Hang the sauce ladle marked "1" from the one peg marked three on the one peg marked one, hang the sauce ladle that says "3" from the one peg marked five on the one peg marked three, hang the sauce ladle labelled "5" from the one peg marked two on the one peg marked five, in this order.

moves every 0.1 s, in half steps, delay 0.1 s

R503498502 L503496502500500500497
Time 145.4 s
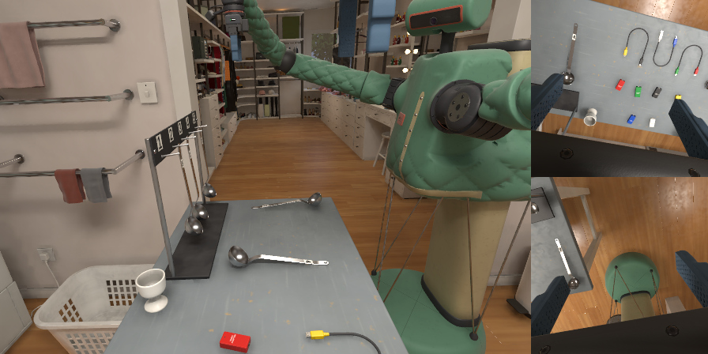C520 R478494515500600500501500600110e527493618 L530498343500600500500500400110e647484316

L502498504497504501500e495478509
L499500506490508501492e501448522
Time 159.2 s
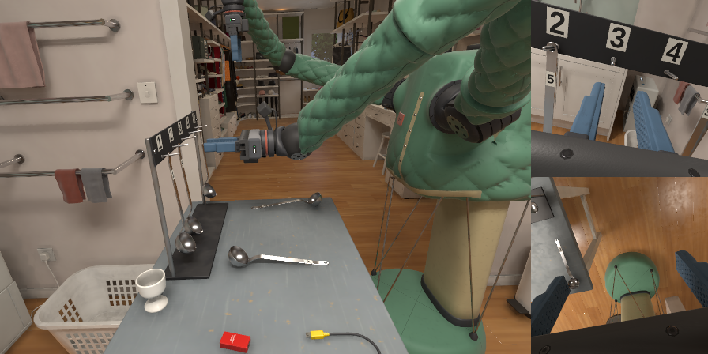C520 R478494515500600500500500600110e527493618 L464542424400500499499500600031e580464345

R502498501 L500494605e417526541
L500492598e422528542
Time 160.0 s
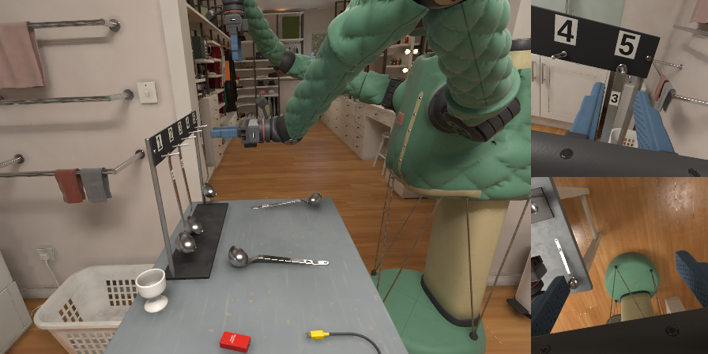C520 R478494515500600500501500600110e527493618 L462541450400500499499500600031e562469356

hold
hold
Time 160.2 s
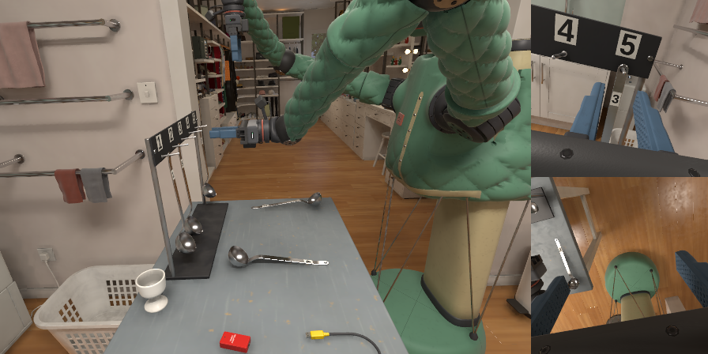C520 R478494515500600500500500600110e527493617 L462541449400500499499500600031e562469356

L498500503
L492504502
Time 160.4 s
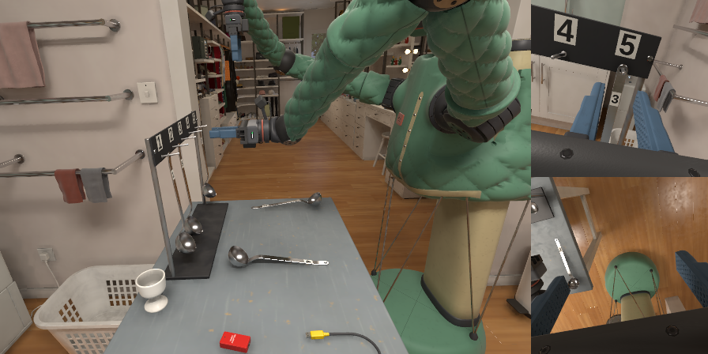C520 R478494515500600500501500600110e527493618 L461541450400500499499500600031e562469357

L479512499
L469514500
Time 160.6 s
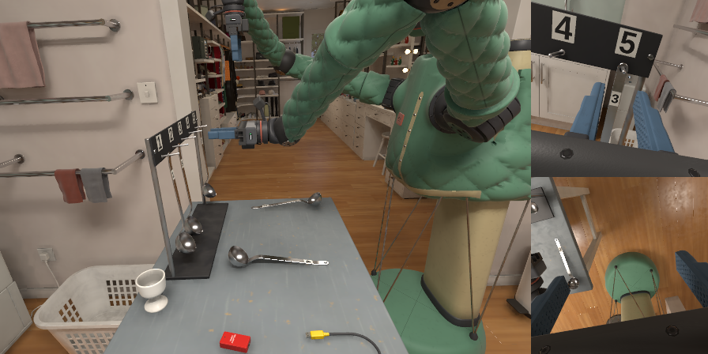C520 R478494515500600500500500600110e527493617 L459543450400500499499500600031e560470357

L465508500
L467502501
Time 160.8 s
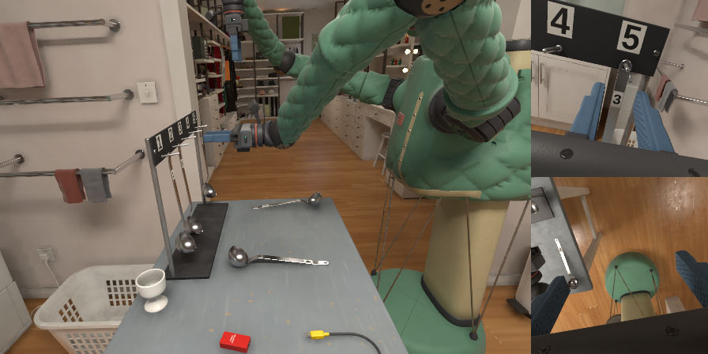C520 R477494515500600500500500600110e527493617 L455544449400500499499500600031e558471359

L476498502
L487496502
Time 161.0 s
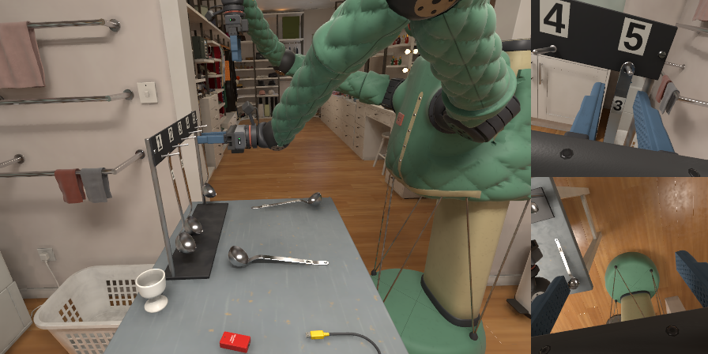C520 R477494515500600500500500600110e527493617 L452545449400500499499500600031e557471360

L495494501
hold
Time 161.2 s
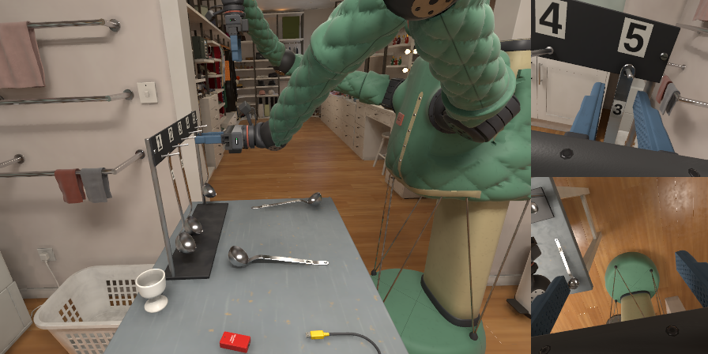C520 R478494515500600500500500600110e527493618 L451544449400500499499500600031e557471360

hold
L503498502500500500469
hold
